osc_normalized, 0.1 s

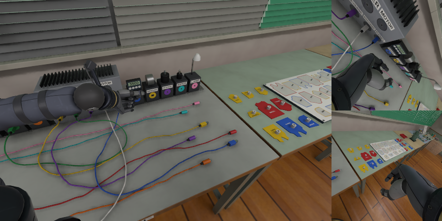R 430 -381 1090, 8 24 -97, 94 -34 0, 13, tips 15 27 125, 15 67 126, 7 43 74, -10 40 66, -22 39 60. L 540 289 940, 79 -56 -24, -22 -63 74, 13, tips 15 -27 124, 15 -66 126, 6 -44 74, -10 -40 66, -21 -39 59. Base. Head 20 43. Camera 128 29 1295, 69 25 -68, 34 -94 0

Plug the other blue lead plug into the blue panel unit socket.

[0.000, 0.000, 0.000, 0.000, 0.000, 0.000, 0.73, 0.000, 0.000, 0.000, 0.000, 0.000, 0.000, 0.000, 0.000, 0.000, 0.000, 0.000, 0.000, 0.000, 0.000, 0.000, 0.043, -0.145, -0.007, 0.072, -0.007, -0.046, 0.73, 0.000, 0.000, 0.000, 0.000, 0.000, 0.000, 0.000, 0.000, 0.000, 0.000, 0.000, 0.000, 0.000, 0.000, 0.000, 0.000, 0.000, 0.000, 0.000, 0.000]
